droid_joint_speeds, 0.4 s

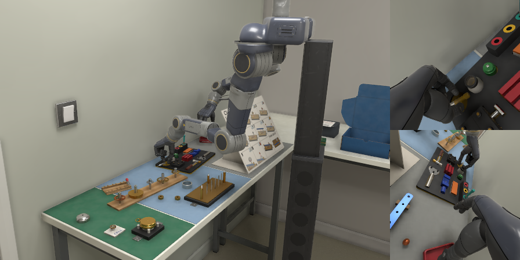R joints 76 70 -112 64 122 -60 -97, 425 -383 88, 0 0 -100, 33 94 0, 95, tips 15 -8 124, 24 102 125, 6 102 125, -10 40 66, -21 39 59. L joints -26 18 -6 67 -7 -49 17, 508 -35 25, 0 -1 -100, -94 33 0, 7, tips 15 -31 124, 16 -63 125, 6 -43 71, -9 -40 63, -22 -40 57. Torso joints 772. Base. Camera -159 1393 666, 33 -90 -30, -94 -35 2

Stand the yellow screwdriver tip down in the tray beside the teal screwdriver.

[0.00, 0.00, 0.00, 0.00, 0.00, 0.00, 0.00, 0.01, 0.000, 0.000, 0.000, 0.000, 0.000, 0.000, 0.000, 0.000, 0.000, 0.000, 0.000, 0.000, 0.000, 0.000, 0.000, -0.24, 0.14, -0.18, -0.22, -0.81, -0.25, 0.42, 0.93, 0.000, 0.000, 0.000, 0.000, 0.000, 0.000, 0.000, -0.001, 0.004, -0.003, 0.000, 0.005, 0.002, 0.003, 0.005, 0.000, 0.000, 0.000, 0.000]
